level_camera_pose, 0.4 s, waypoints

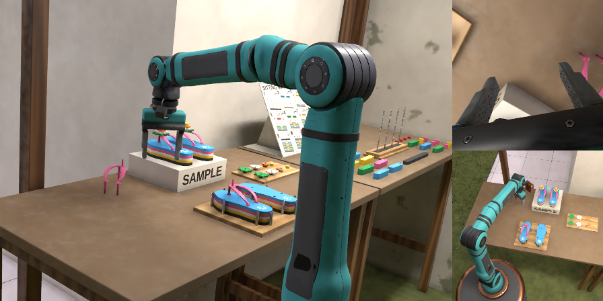R -135 391 1427, 0 100 0, -97 0 -23, 77. Camera 526, 3 25 97, 99 -11 0
R466598607500600500403500477077

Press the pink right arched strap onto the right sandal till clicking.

R434605616499600500401499513077
